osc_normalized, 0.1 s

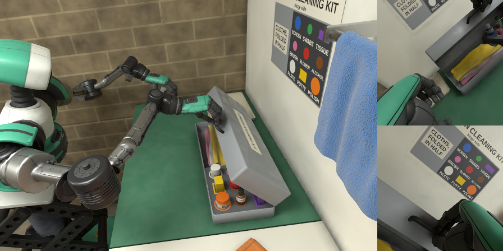R 683 -153 218, 55 -10 -83, 82 -15 56, 0, tips 15 37 124, 21 51 125, 4 52 125, -13 53 121, -27 51 109. L 574 183 160, 22 -12 -97, -90 36 -25, 37, tips 15 -21 125, 21 -73 125, 4 -73 125, -12 -73 121, -28 -76 109. Base. Camera 432 -885 707, 17 82 -55, 96 -27 -10

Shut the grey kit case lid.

[-0.038, 0.009, -0.037, 0.013, 0.013, 0.005, 1.00, 0.000, 0.000, 0.000, 0.000, 0.000, 0.000, 0.000, 0.000, 0.000, 0.000, 0.000, 0.000, 0.000, 0.000, 0.000, 0.000, 0.000, 0.000, 0.000, 0.000, 0.000, 0.22, 0.000, 0.000, 0.000, 0.000, 0.000, 0.000, 0.000, 0.000, 0.000, 0.000, 0.000, 0.000, 0.000, 0.000, 0.000, 0.000, 0.000, 0.000]
